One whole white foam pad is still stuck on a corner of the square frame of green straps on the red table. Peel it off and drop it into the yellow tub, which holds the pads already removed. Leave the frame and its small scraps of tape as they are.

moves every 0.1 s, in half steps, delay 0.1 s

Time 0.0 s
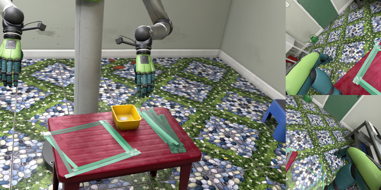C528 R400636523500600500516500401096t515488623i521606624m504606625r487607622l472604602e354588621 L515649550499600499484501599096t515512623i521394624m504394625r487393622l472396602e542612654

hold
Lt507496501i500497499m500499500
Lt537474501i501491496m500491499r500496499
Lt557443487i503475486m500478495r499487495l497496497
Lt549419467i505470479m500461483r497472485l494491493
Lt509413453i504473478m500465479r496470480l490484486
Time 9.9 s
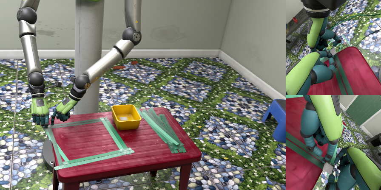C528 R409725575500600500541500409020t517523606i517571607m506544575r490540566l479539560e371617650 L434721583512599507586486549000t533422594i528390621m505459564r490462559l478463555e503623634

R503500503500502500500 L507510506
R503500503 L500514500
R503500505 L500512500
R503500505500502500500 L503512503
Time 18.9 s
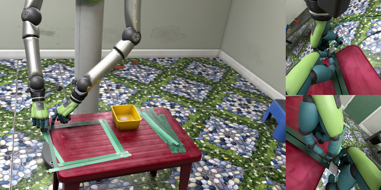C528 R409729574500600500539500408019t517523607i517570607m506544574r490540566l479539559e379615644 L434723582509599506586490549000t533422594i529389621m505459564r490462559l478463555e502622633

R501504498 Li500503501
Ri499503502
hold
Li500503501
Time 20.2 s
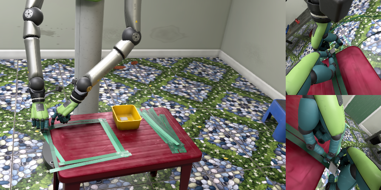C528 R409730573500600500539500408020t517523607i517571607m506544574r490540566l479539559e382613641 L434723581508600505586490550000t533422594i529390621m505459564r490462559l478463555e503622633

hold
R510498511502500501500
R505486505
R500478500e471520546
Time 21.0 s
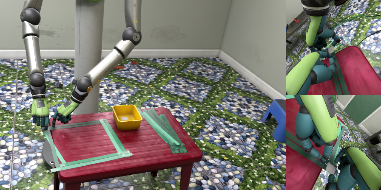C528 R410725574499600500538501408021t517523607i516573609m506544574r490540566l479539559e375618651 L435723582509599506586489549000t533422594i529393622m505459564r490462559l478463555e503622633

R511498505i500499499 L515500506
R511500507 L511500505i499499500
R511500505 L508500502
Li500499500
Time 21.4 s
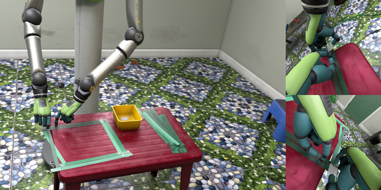C528 R412725575499600500538501408019t517523607i517571608m506544574r490540566l479539559e377619653 L438724583509599506586489549000t533422594i529391621m505459564r490462559l478463555e506622634

hold
hold
R472498497500502500500 L498496499
R443498495500504500500 L497488497
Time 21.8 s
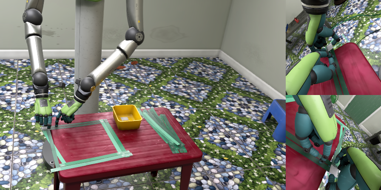C528 R413725575499600500538501408019t517523607i517571608m506544574r490540566l479539559e377619654 L438724583509599506586489549000t533422594i529390621m505459564r490462559l478463555e506622635

R434504499 L497484497
R441510503 L501484498
R459520506 L502484501
R479528507 L500486500
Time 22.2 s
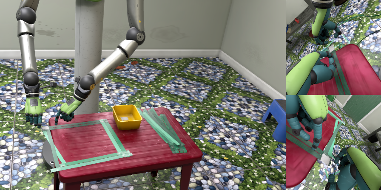C528 R400726575499600500537500407019t517523607i517571608m506544574r490540566l479539559e369617652 L438721583509599506586489549000t533422594i529390621m505459564r490462559l478463555e508622635

R500528508502500499500 L498492499
R502520501500500500500
R507510498
R515502504
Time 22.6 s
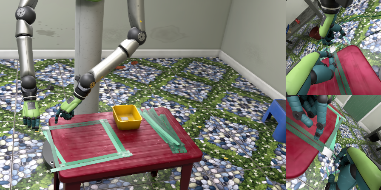C528 R398731576500600500537500407019t517523607i517571608m506544574r490540566l479539559e373614643 L438719583509599506586489549000t533422594i529390621m505459564r490462559l478463555e509622636

R524500511
R522498510
R516498509
R509496505
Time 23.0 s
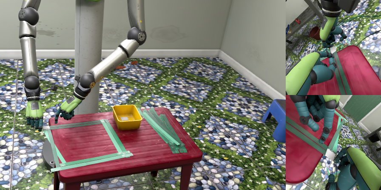C528 R403731578500600501537501407019t517523607i517571608m506544574r490540566l479539559e375616648 L438719583509599506586489549000t533422594i529390621m505459564r490462559l478463555e509622636

R500492500
R493488496
R495480497
R503470495e490514539
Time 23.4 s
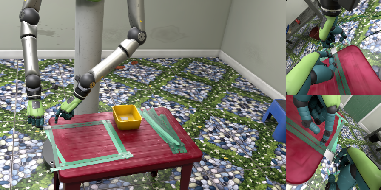C528 R403730578500600500537501407019t517523607i517571608m506544574r490540566l479539559e373618652 L438719583509599506586489549000t533422594i529390621m505459564r490462559l478463555e509622636

R522474494
R542482491
R552492491
R545500495
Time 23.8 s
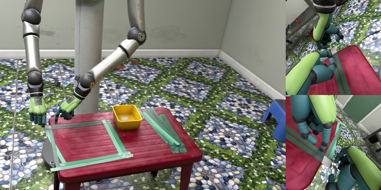C528 R407724576500600500537500407019t517523607i517571608m506544574r490540566l479539559e375620658 L438719583509599506586489549000t533422594i529390621m505459564r490462559l478463555e509622636

R526502497
hold
hold
hold
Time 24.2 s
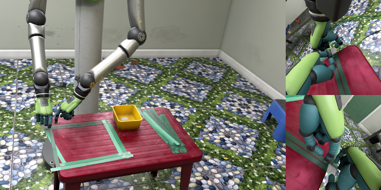C528 R413724576500600500537501407019t517523607i517571608m506544574r490540566l479539559e380621657 L438719583509599506586489549000t533422594i529390621m505459564r490462559l478463555e509622636

R492502498500504500500 L495506497
R486504498500506500500 L489510493
R490506499500504500500 L491512495
R496508501 L498514499
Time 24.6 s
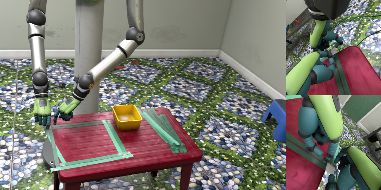C528 R411725575500600500534501406019t517523607i517571608m506544574r490540566l479539559e380621657 L436720582509599506586489549000t533422594i529390621m505459564r490462559l478463555e507622635

R500508500 L501514502
R500510500 L502512501
R501510498 L502510501
R500512500 L504508501
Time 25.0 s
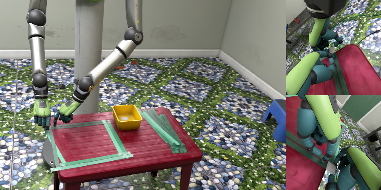C528 R411727575500600500534500406019t517523607i517571608m506544574r490540566l479539559e381620655 L437723582509599506586489549000t533422594i529390621m505459564r490462559l478463555e505622634

R500510500 L502504501
R498510499
hold
hold
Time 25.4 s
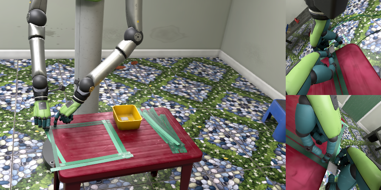C528 R411729575500600500534500406019t517523607i517570606m506544574r490540566l479539559e383619651 L437724582509599506586490549000t533422594i529390621m505459564r490462559l478463555e505622634

Ri499502502 Li499500500
Ri499502503
Rt500502500i500499502 Li499501500
Rt500505500i500497502
Ri500496501
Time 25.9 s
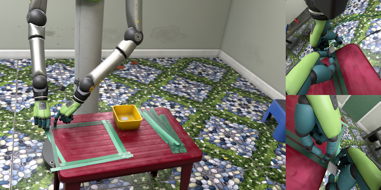C528 R411728575500600500534500406018t517523607i517569606m506544574r490540566l479539559e383619651 L437724582509599506586490549000t533422594i529390621m505459564r490462559l478463555e505622634

Ri500496501
Rt501502500i501496501 Li499502501
Ri500496501
Rt500502500i500496501
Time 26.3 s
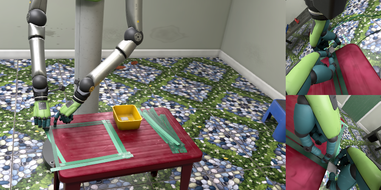C528 R411728574500600500534500406011t517528607i518565607m506544574r490540566l479539559e383619651 L437724582509599506586490549000t533422594i529389621m505459564r490462559l478463555e505622634

Rt500499499i500500501
Rt500502498i500498499m500500498r500500499l500500499
Rt500504498i500497499m500500497r500500497l500500497
Rt501505498i501495499m500500497
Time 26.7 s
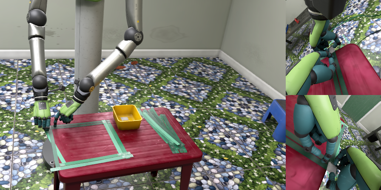C528 R411728574500600500534500406011t517528606i518565607m506544574r490540566l479539559e383619651 L437724582509599506586490549000t533422594i529390621m505459564r490462559l478463555e505622634

Rt501506498i501494499m500500497r500500497l501500497 L500502500i500502501
Rm500500497r500500497l501501498
Rt500506498m500500497l501501498
Rm500500497r500500497l500500498
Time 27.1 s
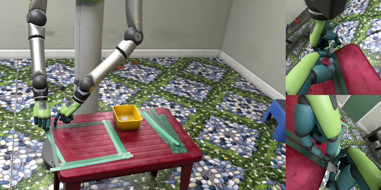C528 R411728575500600500534500406011t518528606i518565607m506544570r490540562l479539555e383619651 L437724582509599505586490549000t533422594i529390621m505459564r490462559l478463555e505622634

Rm500500497l500500498
Rr500501499l500501499
Rm500501500r500502500l500501501
Rm500500502r500501501
hold
